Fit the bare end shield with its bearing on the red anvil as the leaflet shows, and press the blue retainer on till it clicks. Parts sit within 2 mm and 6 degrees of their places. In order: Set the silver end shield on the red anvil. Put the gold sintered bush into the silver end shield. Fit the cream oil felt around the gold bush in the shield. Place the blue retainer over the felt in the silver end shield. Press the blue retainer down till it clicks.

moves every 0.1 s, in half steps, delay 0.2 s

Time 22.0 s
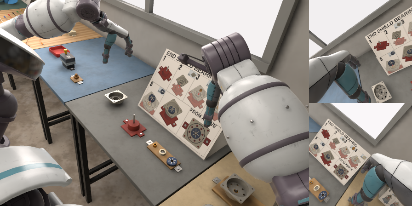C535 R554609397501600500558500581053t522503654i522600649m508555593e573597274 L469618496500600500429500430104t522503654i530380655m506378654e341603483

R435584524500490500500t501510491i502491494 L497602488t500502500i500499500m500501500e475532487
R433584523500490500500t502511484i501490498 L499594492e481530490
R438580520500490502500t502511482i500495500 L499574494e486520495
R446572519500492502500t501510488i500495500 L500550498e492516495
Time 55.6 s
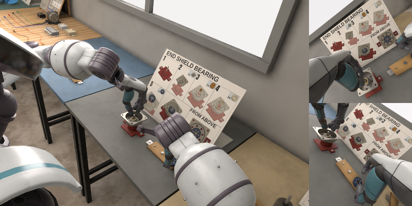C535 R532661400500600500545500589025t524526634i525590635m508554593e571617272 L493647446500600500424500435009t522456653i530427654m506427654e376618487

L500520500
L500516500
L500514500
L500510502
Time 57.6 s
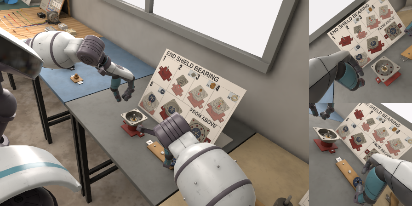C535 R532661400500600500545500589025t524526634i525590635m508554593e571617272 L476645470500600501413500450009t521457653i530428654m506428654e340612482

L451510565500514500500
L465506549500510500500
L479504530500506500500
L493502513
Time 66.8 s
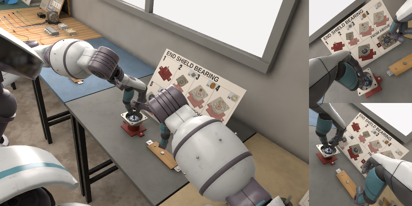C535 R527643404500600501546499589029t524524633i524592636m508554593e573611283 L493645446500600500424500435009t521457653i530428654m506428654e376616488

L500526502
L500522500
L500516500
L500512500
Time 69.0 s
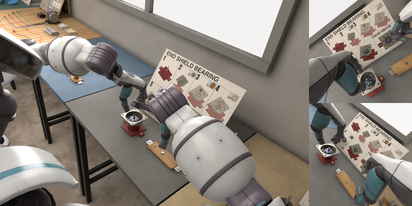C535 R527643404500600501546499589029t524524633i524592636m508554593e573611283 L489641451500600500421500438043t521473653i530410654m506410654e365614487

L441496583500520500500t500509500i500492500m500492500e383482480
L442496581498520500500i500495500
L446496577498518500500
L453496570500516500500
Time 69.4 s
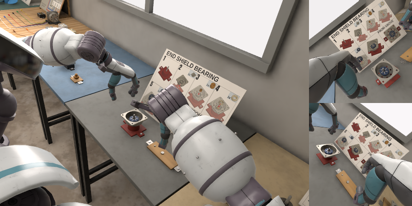C535 R527643404500600501546499589029t524524633i524592636m508554593e573611283 L477640468500600501413500451067t521486653i530398655m505398654e342611483

L462498554500512500500
L474500538500508500500
L488500519
hold
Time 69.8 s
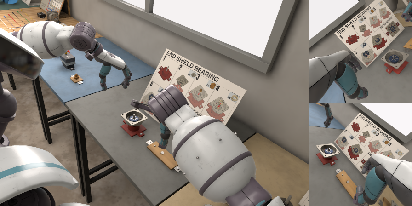C535 R527643404500600501546499589029t524524633i524592636m508554593e574611283 L467639482500600500408500461070t521487653i530397655m505397654e331609479

L500500500500500500500
hold
hold
hold
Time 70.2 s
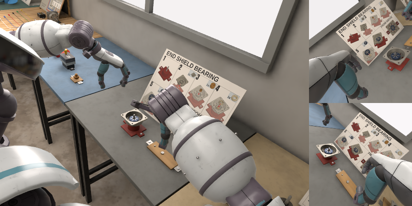C535 R527643404500600501546499589029t524524633i524592636m508554593e574611283 L467639483500600500407500462070t521487653i530397655m505397654e330609479

hold
hold
hold
hold
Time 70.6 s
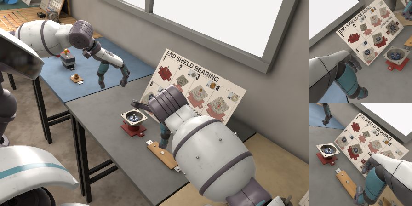C535 R527643404500600501546499589029t524524633i524592636m508554593e573611283 L466639483500600500408500462070t521487653i530397655m505397654e330609479

hold
hold
hold
hold
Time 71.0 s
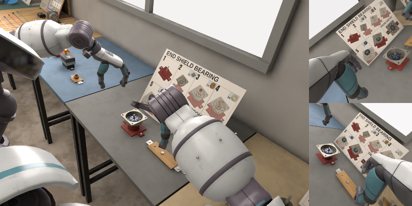C535 R527643404500600501546499589029t524524633i524592636m508554593e574611283 L467639483500600500408500462070t521487653i530397655m505397654e330609479

done
